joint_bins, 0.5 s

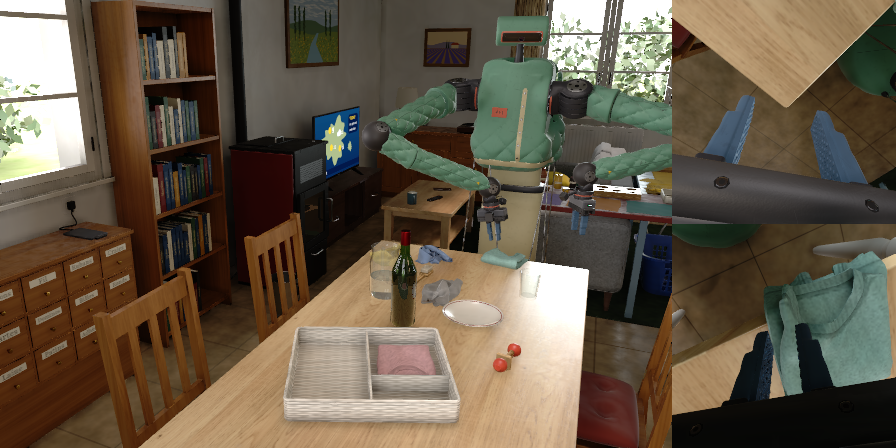R joints 78 24 -127 131 45 -59 -51, 378 23 77, 1 18 -98, 13 97 18, 21. L joints 56 76 -89 139 59 -76 7, 435 331 173, 0 0 -100, -87 -50 0, 50. Torso joints 840. Base. Camera 2613 394 811, -86 -42 -30, -44 90 0

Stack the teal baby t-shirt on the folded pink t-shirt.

121 137 142 129 137 106 177 71 128 128 128 128 128 128 128 117 128 128 128 128
